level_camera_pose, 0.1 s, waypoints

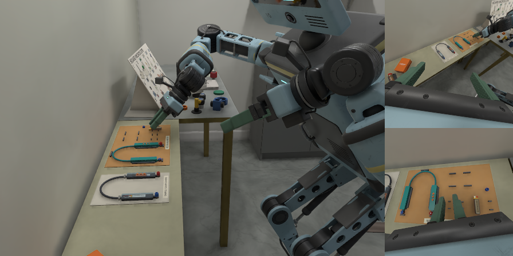R -141 446 1035, -66 73 -18, -25 1 97, 19. L 102 235 565, -64 59 50, 66 10 74, 110. Base. Camera 504, 0 41 91, 100 1 0
R465612509434573482475501597019 L525559391436559550566510574110 B500500500

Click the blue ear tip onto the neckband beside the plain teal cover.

R457612523431572493490500600019
